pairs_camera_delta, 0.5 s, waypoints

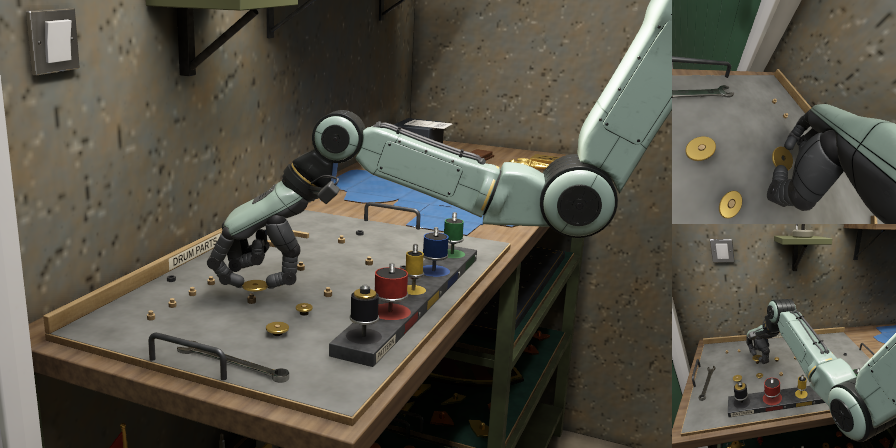R -121 95 1242, -1 95 31, -100 -2 2, 18, tips 23 30 129, 23 81 130, 8 53 77, -13 51 69. Base. Camera 514, 1 -95 -31

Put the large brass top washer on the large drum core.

position x=+87 y=-37 z=-44 grip=-15 thumb thumb_x=+0 thumb_y=+4 thumb_z=-1 index index_x=+1 index_y=-6 index_z=-2 middle middle_x=+0 middle_y=+0 middle_z=+0 ring ring_x=+0 ring_y=+1 ring_z=-1 | base forward=+0 left=+0 turn_left=+0.0
